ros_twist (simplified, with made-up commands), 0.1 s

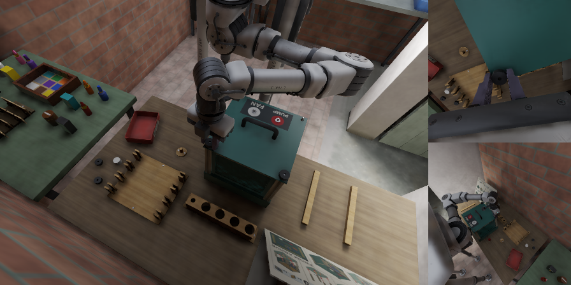R 549 96 249, 0 0 -100, 15 99 0, 28. Base. Camera 842 236 748, -50 -22 -84, -44 90 3

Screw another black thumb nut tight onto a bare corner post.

twist: {linear: {x: 0.000, y: 0.000, z: 0.000}, angular: {x: 0.00, y: 0.00, z: 0.00}}
gripper: {position: 0.040}
cmd_vel: {linear: {x: 0.000, y: 0.000}, angular: {z: 0.00}}
